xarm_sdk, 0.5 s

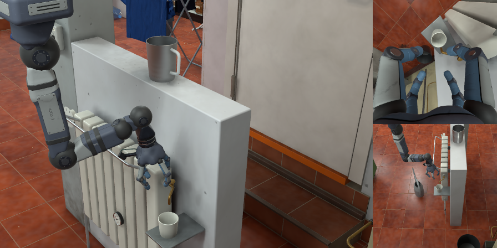R 303 -118 934, 17 -7 -98, 98 15 16, 70, tips 0 -43 147, 43 0 147, 0 43 147, -43 0 147. Base. Camera -516 -1244 1886, 57 68 -47, 77 -64 1
arm.set_servo_cartesian([302.9, -118.2, 933.7, 170.8, 5.2, 97.6])
arm.set_gripper_position(395)
arm.move_thumb(0.0, -43.0, 146.6)
arm.move_index(42.7, 0.3, 146.5)
arm.move_middle(-0.2, 42.9, 146.7)
arm.move_ring(-43.1, 0.4, 146.8)
base.move(0.0, 0.0, 0.0)

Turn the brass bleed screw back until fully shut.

finish()
